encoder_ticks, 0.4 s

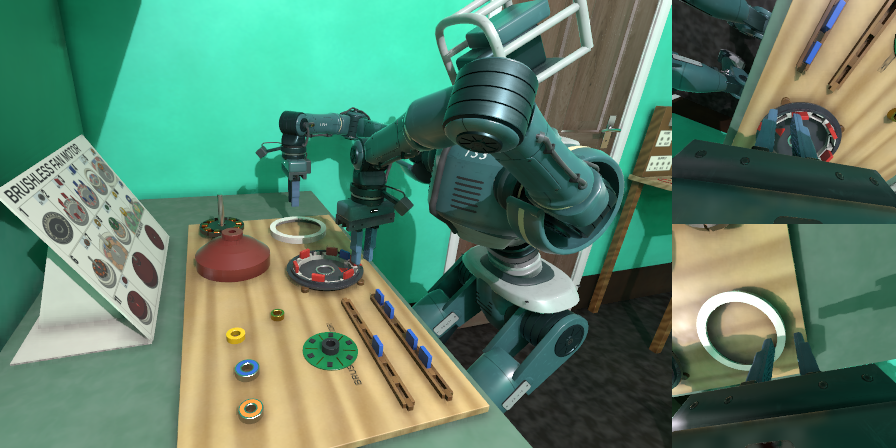R joints 98 74 -90 116 -84 95 -138, 387 -336 78, -1 1 -100, -1 -100 -1, 28. L joints 122 17 -112 119 -67 66 16, 324 22 74, 0 -1 -100, 97 26 0, 20. Torso joints 266. Base. Camera 611 671 431, -31 -87 -38, -95 31 5
3162,2893,1019,3366,1087,3134,481,28,3438,2239,771,3400,1286,2799,2230,20,266,0,0,2048

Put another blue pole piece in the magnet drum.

3161,2894,1019,3366,1086,3133,481,28,3455,2417,734,3509,1243,2831,2022,20,267,0,0,2048
